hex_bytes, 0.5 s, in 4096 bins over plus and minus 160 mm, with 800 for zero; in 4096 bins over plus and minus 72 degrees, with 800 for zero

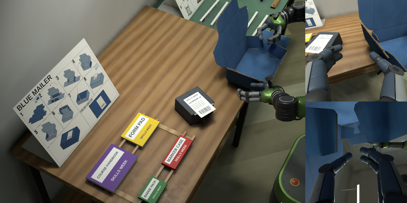R 502 1334 1495, -51 11 -85, 84 -11 -52, 18, tips 0 -18 146, 12 17 147, -12 17 147. L 375 1322 1183, -66 42 62, 73 15 66, 66, tips 0 42 146, 12 -41 147, -12 -41 147. Base. Camera 1444, 0 76 65, 100 0 0

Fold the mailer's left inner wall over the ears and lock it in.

7FA8017F9800800800DBC80080080080080080080080080080D7FA7DE8008008007A4800800800800800800800800800800800800
